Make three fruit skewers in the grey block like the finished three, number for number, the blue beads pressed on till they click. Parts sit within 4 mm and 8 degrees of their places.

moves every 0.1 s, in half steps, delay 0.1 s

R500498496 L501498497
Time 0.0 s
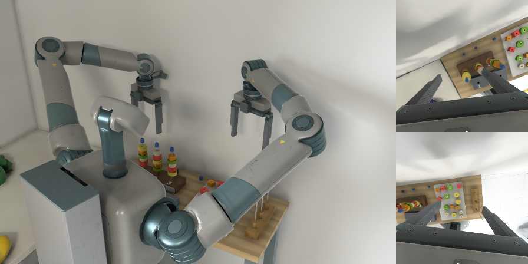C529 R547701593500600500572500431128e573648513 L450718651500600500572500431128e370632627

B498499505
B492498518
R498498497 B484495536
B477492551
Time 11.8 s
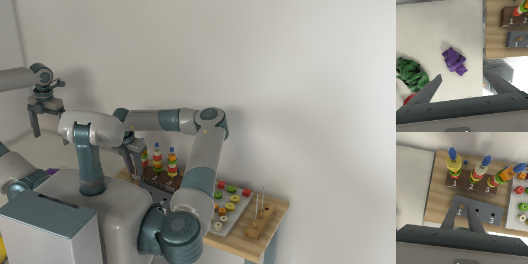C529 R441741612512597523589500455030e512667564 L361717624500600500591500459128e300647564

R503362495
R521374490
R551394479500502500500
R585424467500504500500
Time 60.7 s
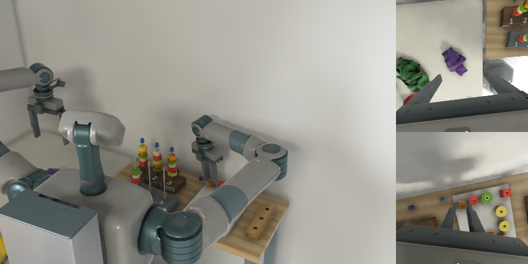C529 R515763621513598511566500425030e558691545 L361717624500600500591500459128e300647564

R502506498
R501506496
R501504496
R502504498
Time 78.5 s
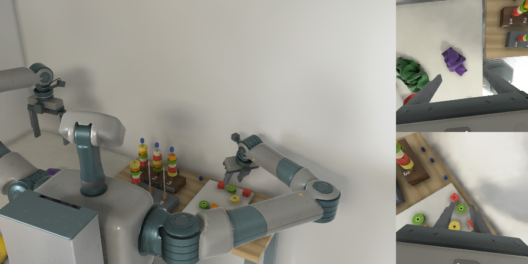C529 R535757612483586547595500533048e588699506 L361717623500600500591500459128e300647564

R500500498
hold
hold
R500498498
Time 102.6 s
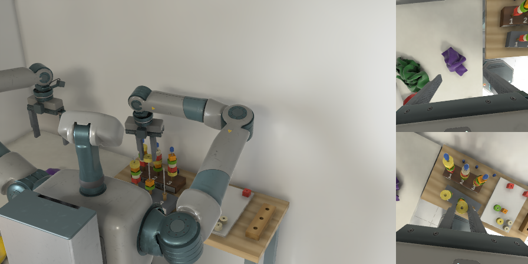C529 R455726601503599517598500481035e532665557 L361717623500600500591500459128e300647564

R499588496
R499586496
R502568498
R502548498
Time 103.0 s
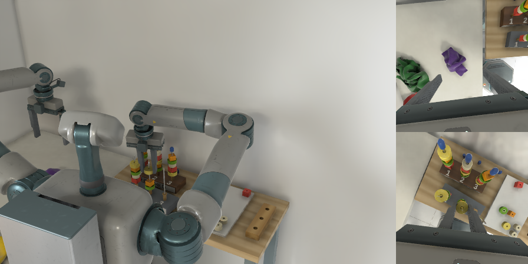C529 R455741601503599517598500481035e532674559 L361717624500600500591500459128e300647564

R502528498
R501516496
R499508496
R502502498502500500513
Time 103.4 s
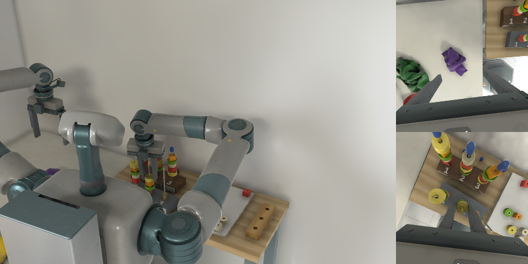C529 R455747601503599517598500481035e533677559 L361717624500600500591500459128e300647564

hold
R502498498
hold
hold
hold
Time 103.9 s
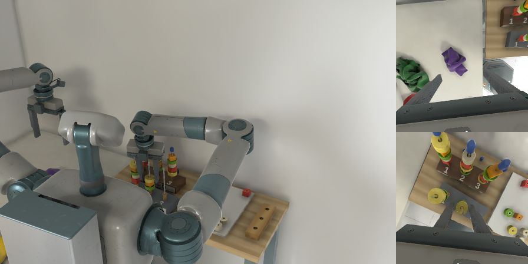C529 R455747601503598517598500481048e533677559 L361717624500600500591500459128e300647564

R500460498
R502418498
R502380498500502500500
R510372498500504500500e497422480
R538390506
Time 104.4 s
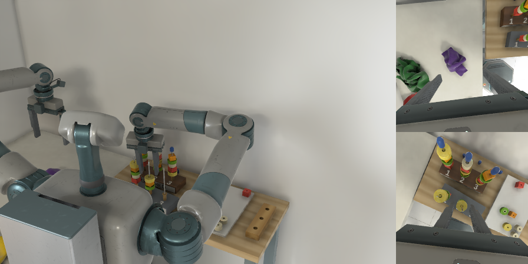C529 R456734601503598517598500480048e532667557 L361717624500600500591500459128e300647564

R572422516500504500500
R603476522500504500500
R618520526500504500500
R623550527500504500500
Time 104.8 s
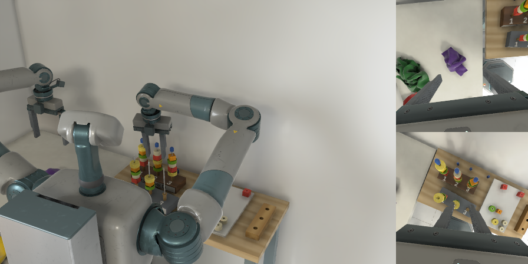C529 R468722604504598517597500478048e542664552 L361717623500600500591500459128e300647564

R620560525500504500489
R621562527500504498500
R620562525500504498500
R621562527500504500500
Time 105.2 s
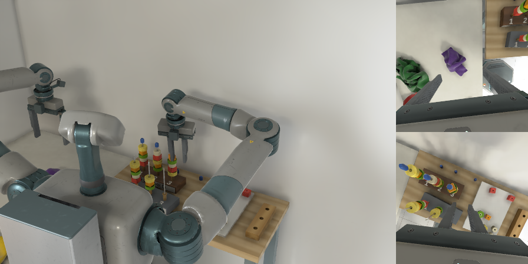C529 R488732610504599517597500476037e555673546 L361717624500600500591500459128e300647564

R623564527502504500500
R623562527502504500500
R620562525502504498500
R614566523500504498500
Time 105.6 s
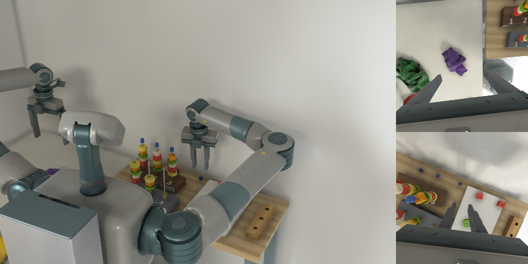C529 R512745615504599517596500473037e564681539 L361717624500600500591500459128e300647564

R599568521500504500500
R568566514
R538556508502502500500e509530494
R512536500e504514497
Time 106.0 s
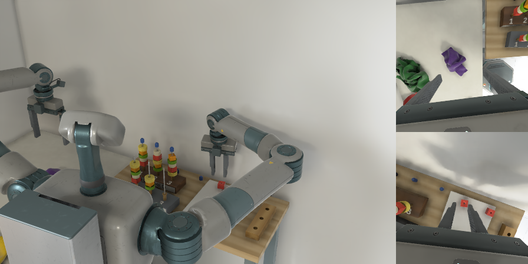C529 R525757618504599516596500471037e568689536 L361717624500600500591500459128e300647564

hold
hold
hold
hold
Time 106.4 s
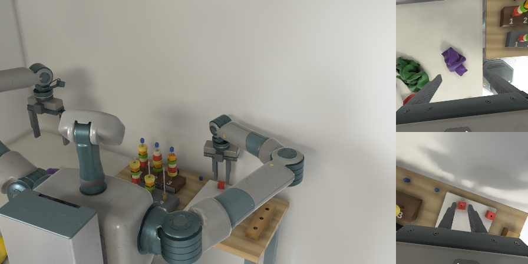C529 R525759618505598517596500471037e569689535 L361717623500600500591500459128e300647564

R502518498
R500536498
R500544498
R500536498
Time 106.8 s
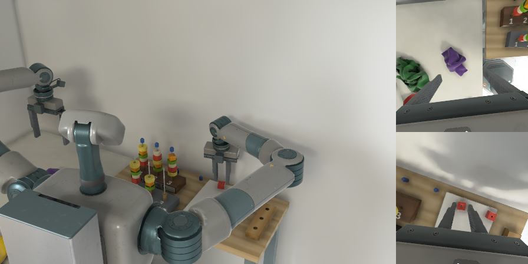C529 R525763618505598517596500471037e569691536 L361717623500600500591500459128e300647564

R502524498
R502516498
hold
R502502498
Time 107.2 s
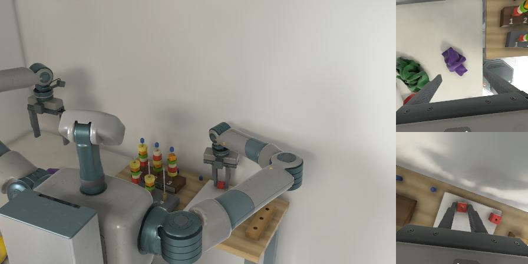C529 R526767619505598517596500471037e569694536 L361717624500600500591500459128e300647564

hold
R500498498500500500487
R500498498
hold
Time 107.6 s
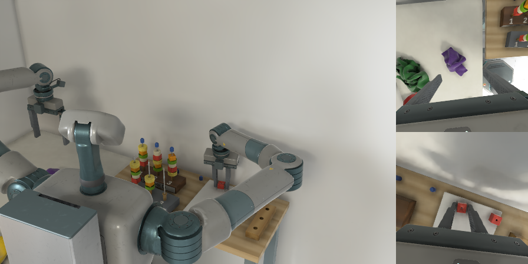C529 R526767619505598517596500471026e569694536 L361717624500600500591500459128e300647564

hold
hold
hold
R491462495500502500500
R476430492500504500500
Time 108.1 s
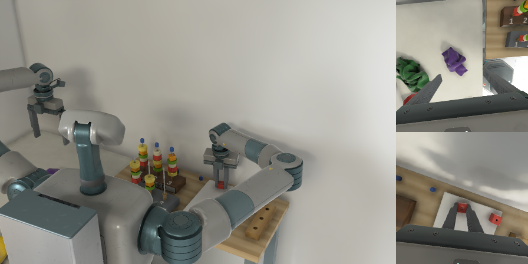C529 R525767618505599516596500471026e568693536 L361717624500600500591500459128e300647564

R447408485502508500500
R419414476500510500500
R399422471500512500500
R391426470500514500500
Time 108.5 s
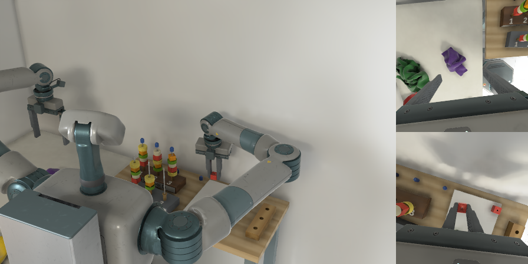C529 R513752616506598517594500466026e565685539 L361717623500600500591500459128e300647564

R389428471500514500500
R389428471498514500500
R391428469498512500500
R391426469500512502500
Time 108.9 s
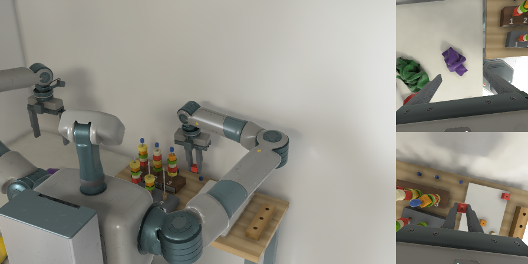C529 R492738610508598516590499457026e555676546 L361717624500600500591500459128e300647564

R391428469500512502500e427442535
R389428471500512502500e421442534
R389428471500512500500
R389430471500512500500
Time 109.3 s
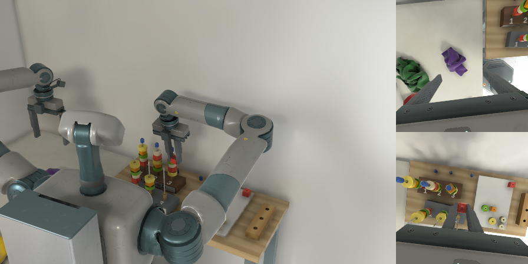C529 R475727606509598516587500452026e542666552 L361717624500600500591500459128e300647564

R393440470500512500500
R401458471500512500500
R429490478
R459516487500506502500
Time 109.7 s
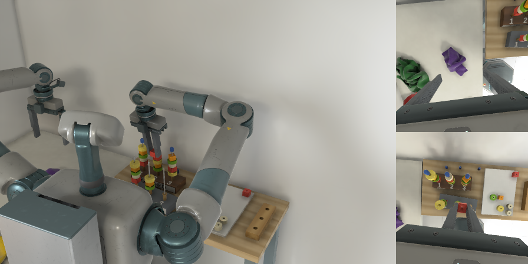C529 R458720602510598515584499446026e528659556 L360717623500600500591500459128e300647564

R485522495
R497514496
hold
hold
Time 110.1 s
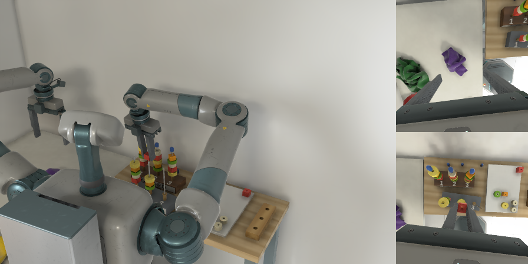C529 R456723602510598515583500444026e527661557 L361717624500600500591500459128e300647564

hold
R500512498
R499528496
R499552496
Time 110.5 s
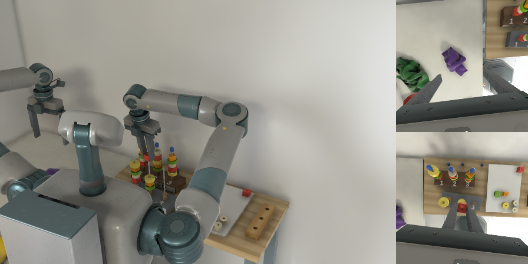C529 R455726601510598515583500444026e527662558 L361717623500600500591500459128e300647564

R501566496
R502572498
R502570498
R502556498
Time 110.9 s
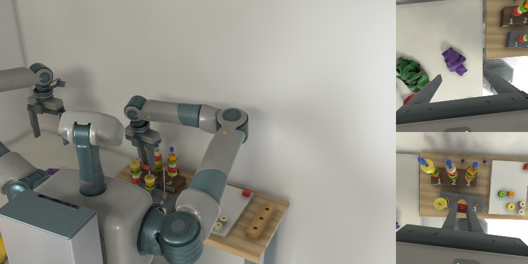C529 R455737601510598515583500444026e528669560 L361717624500600500591500459128e300647564

R499542496
R499524496
R499514496
R502506498
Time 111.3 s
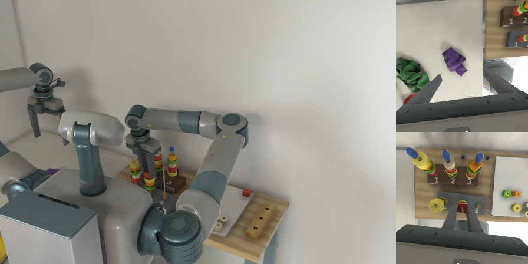C529 R455743601510598515583500445026e528673561 L361717624500600500591500459128e300647564

R502502498500500500512
hold
hold
hold
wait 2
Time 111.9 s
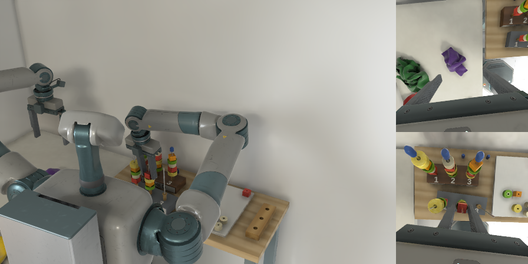C529 R455743601510598515583500445038e528673561 L361717624500600500591500459128e300647564

R502460498498500500500
R502422498
R503384495496500503500
R512378490496500503500
R540398475494500503500
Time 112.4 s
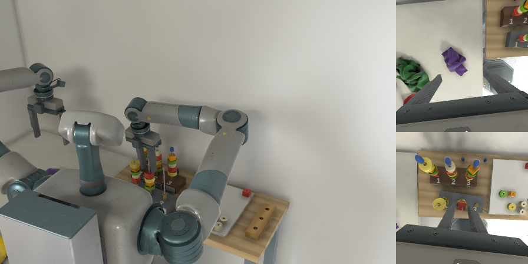C529 R456730601509599513583500444038e528664558 L361717624500600500591500459128e300647564

R574434460494500503500e566466458
R600480448494500503500
R612514442495500505500
R613536437494500503500
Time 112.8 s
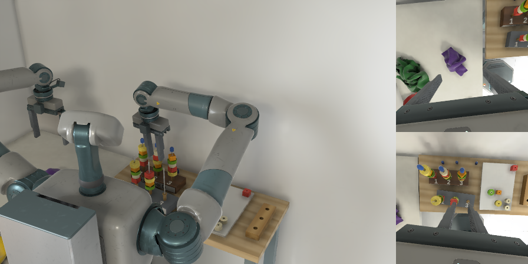C529 R468720595507599511583500445038e542661550 L361717624500600500591500459128e300647564

R613542437494500503500
R613544437494500503500
R613544437494500503500
R613544437494500503500
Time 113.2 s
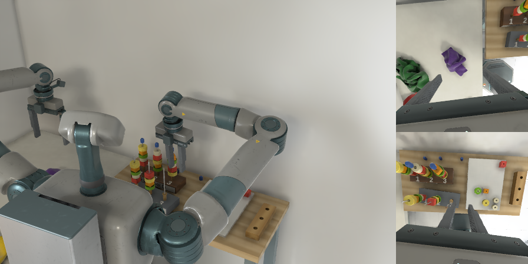C529 R487727585504600508583501445038e562669538 L361717624500600500591500459128e300647564

R613544437492500503500e589540415
R613542439
R611546440492500501500
R606556443494500503500
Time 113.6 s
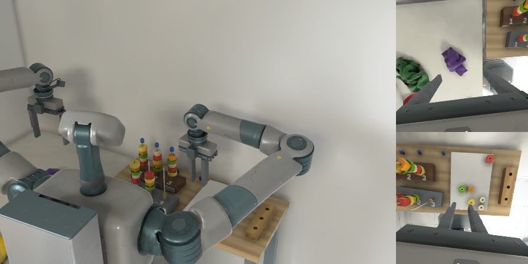C529 R509736573502600504583500445038e577676522 L361717623500600500591500459128e300647564

R596570446494500503500
R576588458494500503500
R553596468e530558452
R529586483496500501500e514546477
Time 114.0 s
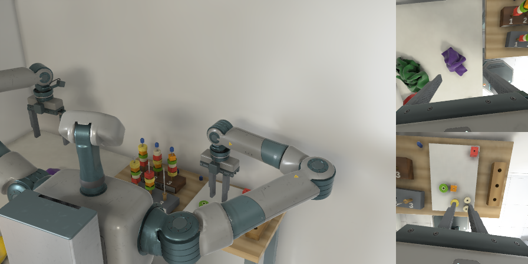C529 R523750566500600501583500445038e586687509 L361717623500600500591500459128e300647564

R513566492
R504538497
hold
hold
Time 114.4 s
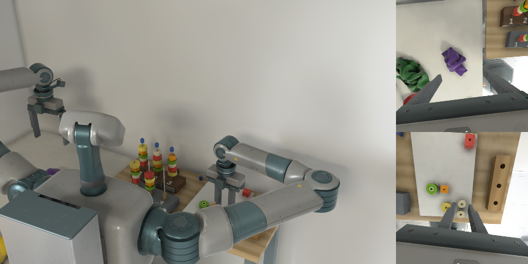C529 R525759565500600500583500445038e587691508 L361717624500600500591500459128e300647564

hold
R500518498
R500536498
R499544496
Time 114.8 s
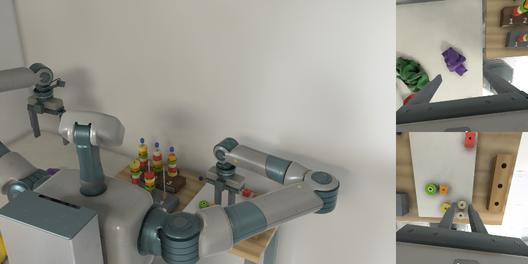C529 R525763565500600500583500445038e587693508 L361717623500600500591500459128e300647564

R502538498
R502524498
R502516498
hold
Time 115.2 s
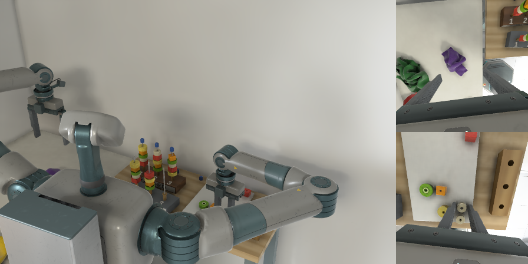C529 R525767565500600500583500445038e587696508 L361717624500600500591500459128e300647564

hold
R500500498
R500500498500500500487
hold
hold
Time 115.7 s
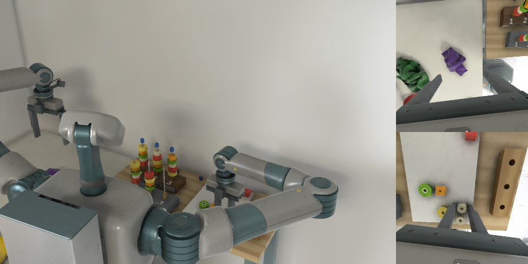C529 R525768565500600500583500445027e587696508 L361717623500600500591500459128e300647564

hold
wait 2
R498462498
R494422501
R481388507e487434521
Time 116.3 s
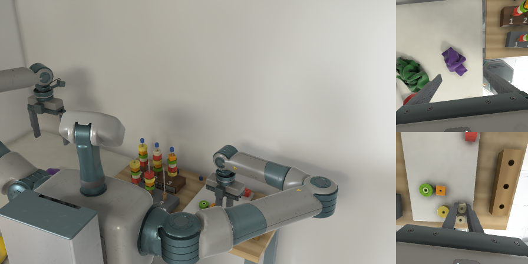C529 R524763565500600500583500445027e587694508 L361717624500600500591500459128e300647564

R466378514
R446384526
R429394535
R412414544
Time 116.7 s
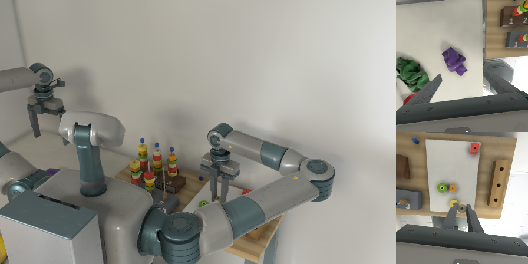C529 R516743569500600500583500445027e582682516 L361717623500600500591500459128e300647564

R401428550e429446592
R394442553
R390448554
R388454554
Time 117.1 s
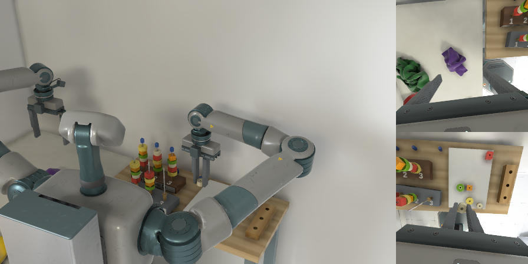C529 R499732579500600499583499445027e569673532 L361717624500600500591500459128e300647564

R388454554
R388454556
R388454556e393462572
R386454557
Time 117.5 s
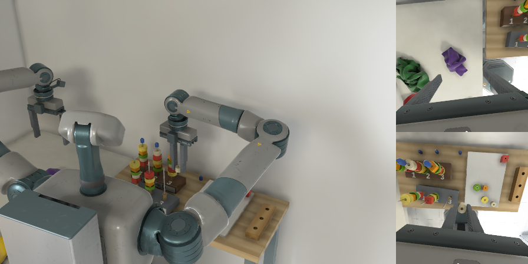C529 R479724589501600499583499445027e552667546 L361717624500600500591500459128e300647564

R388456554
R394470553
R403488548
R433514532
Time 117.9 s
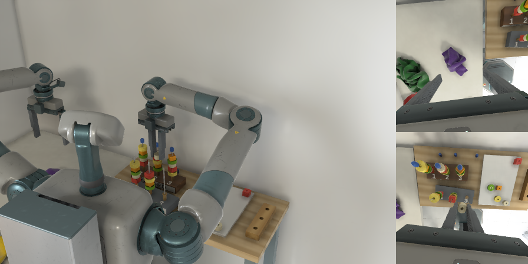C529 R460719598500600499583499445027e533663556 L360717624500600500591500459128e300647564

R462528517
R489526504
R498514500
hold
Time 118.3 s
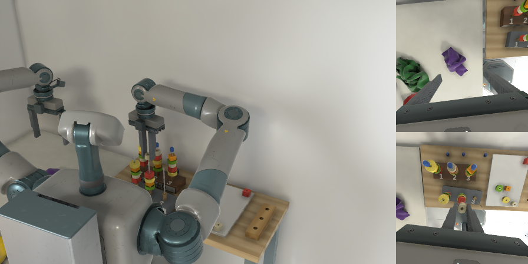C529 R455723601500600500583500445027e528665558 L361717624500600500591500459128e300647564

hold
hold
R502514498
R502532498
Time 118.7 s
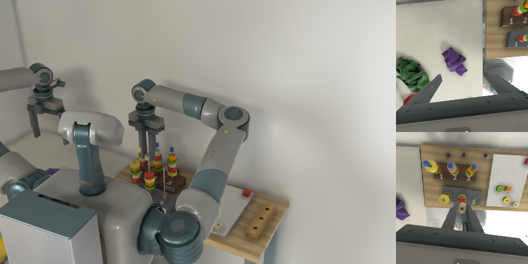C529 R455724601500600500583500445027e528665559 L360717624500600500591500459128e300647564

R502554498
R502564498
R502560498
R502546498
